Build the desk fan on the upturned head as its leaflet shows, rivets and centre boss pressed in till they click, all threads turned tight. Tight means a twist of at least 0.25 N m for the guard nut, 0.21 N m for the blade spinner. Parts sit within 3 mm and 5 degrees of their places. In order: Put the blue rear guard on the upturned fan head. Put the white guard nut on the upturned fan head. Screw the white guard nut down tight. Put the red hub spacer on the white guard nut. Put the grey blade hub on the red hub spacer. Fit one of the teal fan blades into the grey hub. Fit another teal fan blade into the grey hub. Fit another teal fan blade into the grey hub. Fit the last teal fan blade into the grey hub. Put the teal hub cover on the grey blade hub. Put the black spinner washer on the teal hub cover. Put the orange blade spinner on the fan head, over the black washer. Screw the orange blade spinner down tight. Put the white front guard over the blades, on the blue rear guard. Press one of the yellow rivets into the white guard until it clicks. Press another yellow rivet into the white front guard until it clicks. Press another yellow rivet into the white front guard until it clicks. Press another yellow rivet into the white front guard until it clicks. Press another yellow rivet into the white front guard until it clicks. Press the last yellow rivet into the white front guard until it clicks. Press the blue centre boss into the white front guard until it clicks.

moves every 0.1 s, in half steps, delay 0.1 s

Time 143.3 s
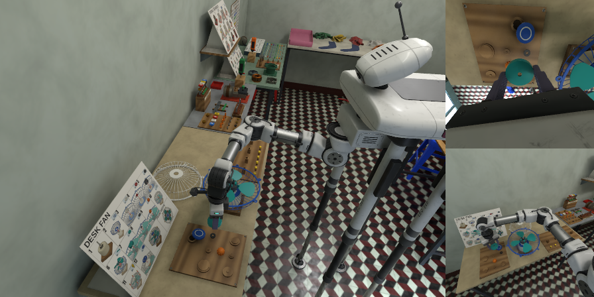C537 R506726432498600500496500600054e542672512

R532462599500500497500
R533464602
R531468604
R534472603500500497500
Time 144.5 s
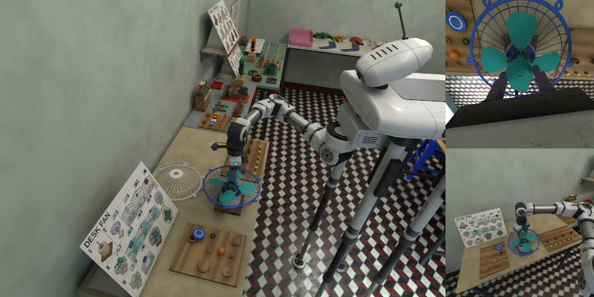C537 R523717485500600500496500600054e573669559

hold
hold
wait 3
R500502500
R500508500
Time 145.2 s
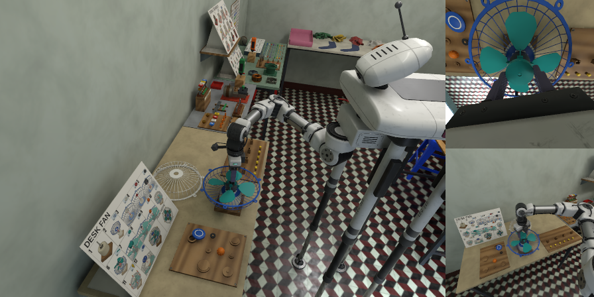C537 R523717485500600499496501600054e573669559

R501512498
R503512500
R502510501
R500510500
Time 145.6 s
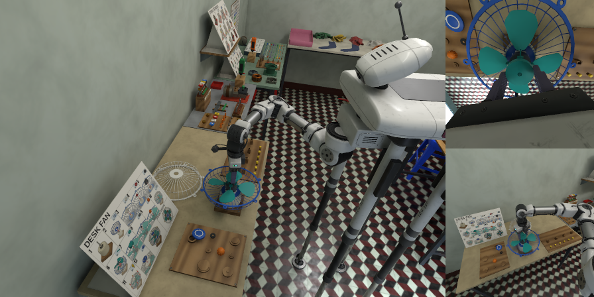C537 R523720485500600499496501600054e573670559

R500510500
R500512500
R500510500
R500510500
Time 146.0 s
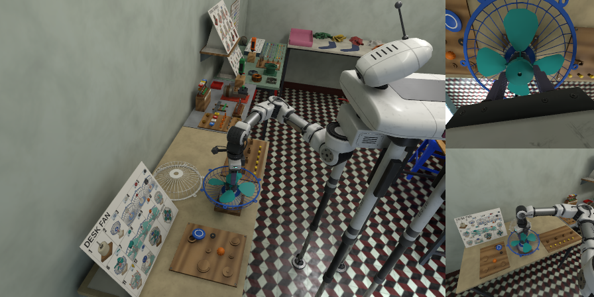C537 R523722485500600499496501600054e573672560

R500510500
R500512500
R500512500
R500512500
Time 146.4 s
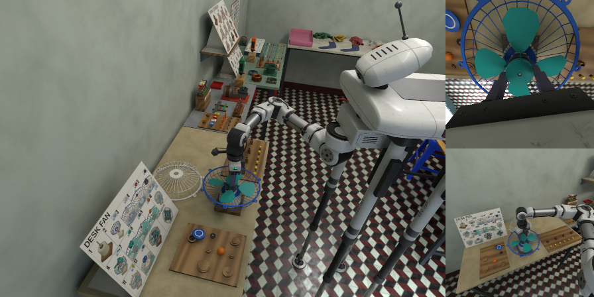C537 R523725485500600499496501600054e573673560

R500510500
R500510500498500499500
R501512498
R501516498
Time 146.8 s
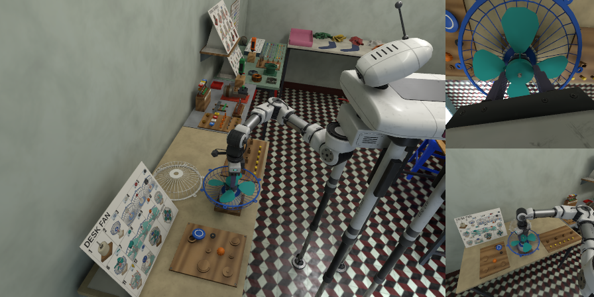C537 R523726485499600499496501600054e573674560

R500500500500500500500
hold
hold
hold
